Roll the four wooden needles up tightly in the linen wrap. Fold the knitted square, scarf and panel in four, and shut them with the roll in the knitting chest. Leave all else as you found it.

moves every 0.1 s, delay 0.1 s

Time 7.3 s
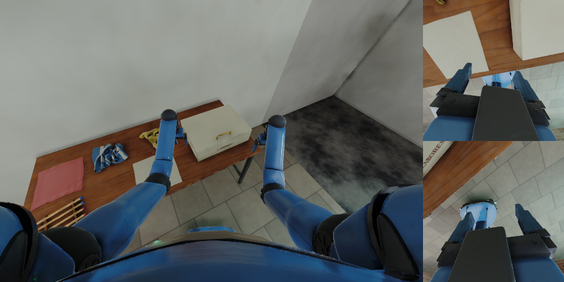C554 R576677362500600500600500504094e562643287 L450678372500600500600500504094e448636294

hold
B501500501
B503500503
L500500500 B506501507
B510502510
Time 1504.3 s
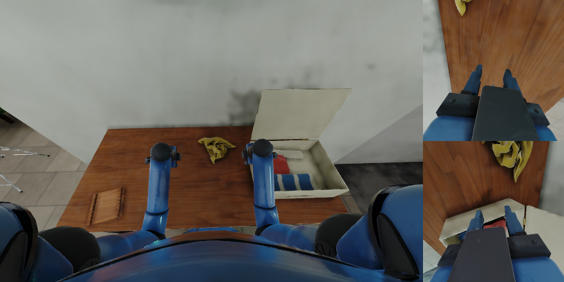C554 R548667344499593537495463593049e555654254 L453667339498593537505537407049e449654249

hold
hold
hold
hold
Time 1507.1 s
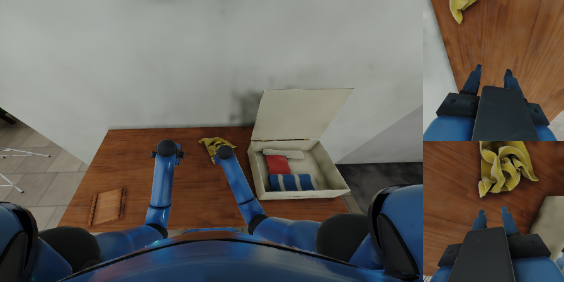C554 R513693355498593538585482549036e547652261 L456671345498594535490534407052e448653255

R485516506500514506500 L501501502500502501500
R486514505500512505500 L501502502500502500500
R489511503500509504500
R493507503500506503500 L501500501500501500500
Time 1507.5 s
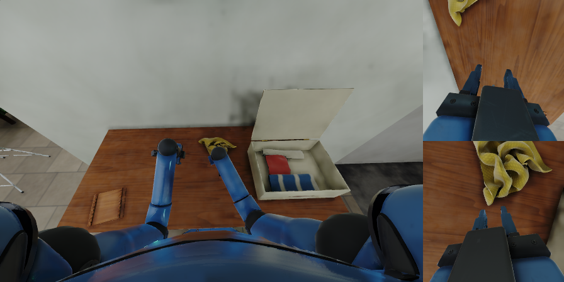C554 R508699357499593538593488533033e545652263 L457672346499594534487534407052e449653255

R496504502500503502500
hold
hold
hold
R500503500
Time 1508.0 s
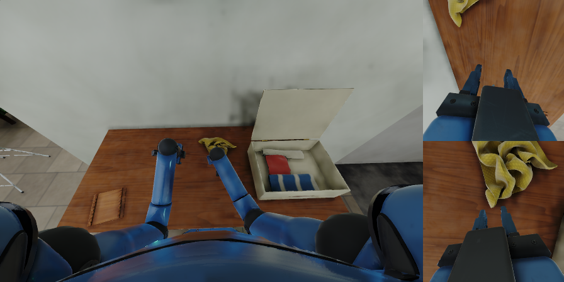C554 R506700357498593538595490529033e544651264 L457672346499594534486534407052e449653255

R500507502
R499511504
R498514505
R498517506
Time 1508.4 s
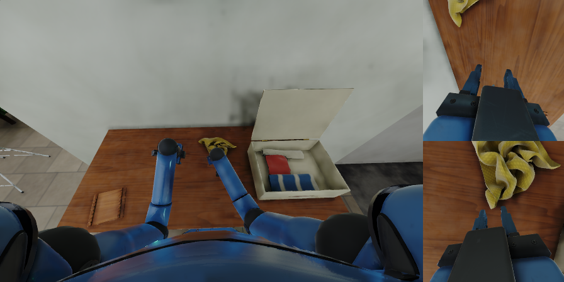C554 R506704359498593538595490529033e543651266 L457672346499594534486534407052e449653255

R498518506
R498518506
R499516504
R500512503 L500500500
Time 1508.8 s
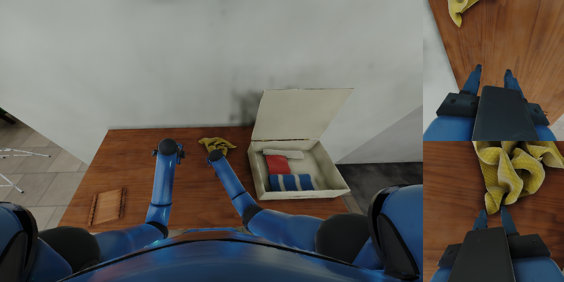C554 R505712361498593538595490530033e542650268 L457672346499594534486534407052e449653255

R500508502
R500504501500500500497
R500501500500500500508
R500500500
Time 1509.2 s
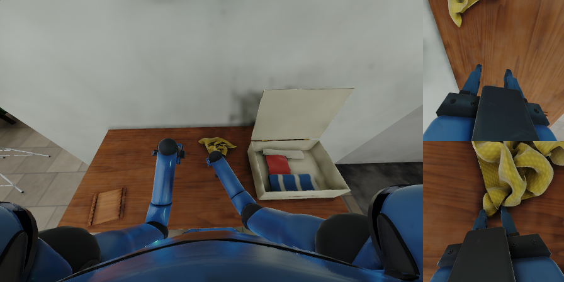C554 R505715362498593538595490530033e542650269 L457672346499594534486534407052e449653255

R500500500500500500490
R500500500500500500490
R500500500500500500490
R500500500500500500490
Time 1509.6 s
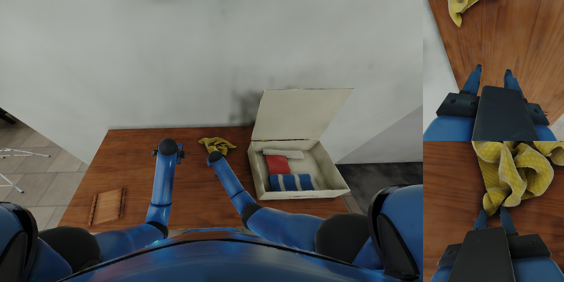C554 R505715362498593538595490530021e542650269 L457672346499594534486534407052e449653255

hold
hold
hold
hold
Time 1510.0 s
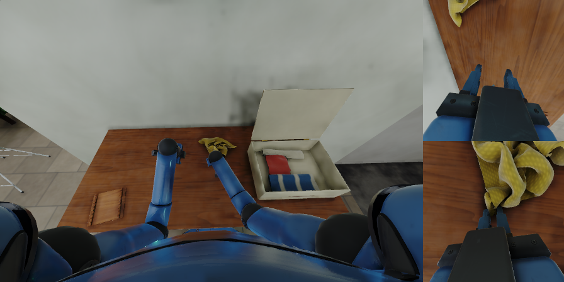C554 R505715362498593538595490530016e542650269 L457672346499594534486534407052e449653255

R500499500500500500492
R500499500500500500492
hold
hold
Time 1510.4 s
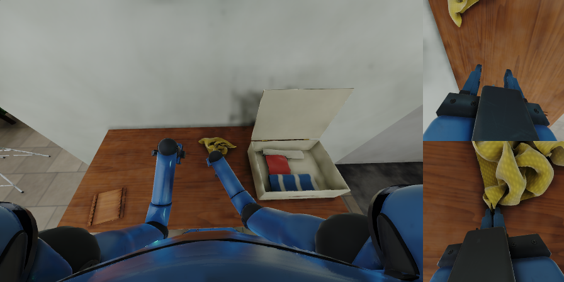C554 R505715362498593538595490530007e542650269 L457672346499594534486534407052e449653255

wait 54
R500496498500499500500
R501490495499498499500
R502484493498497498500
R502480492498495498500
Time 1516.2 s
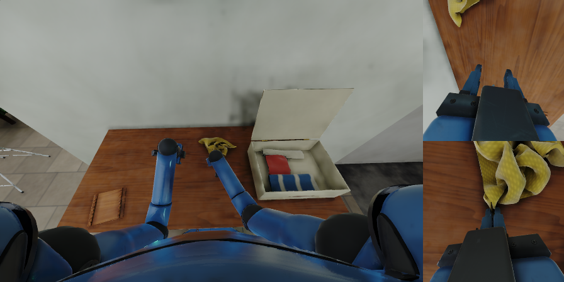C554 R505711360499593536594489532007e542650268 L457672346499594534486534407052e449653255

R504479487498493498500
R506479483498491497500
R507482480498489496500
R508485477498488496500
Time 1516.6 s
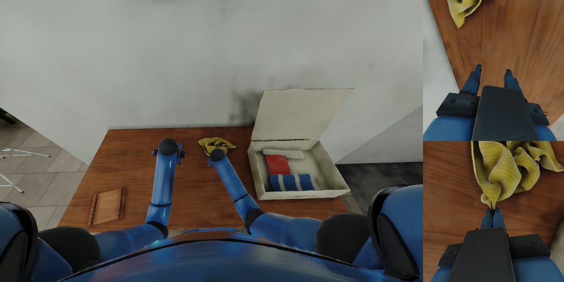C554 R508702353498594533588486545007e545652262 L457672346499594534486534407052e449653255

R509487475498487495500
R510489474498487495500
R510491474498487496500
R510491474498487496500
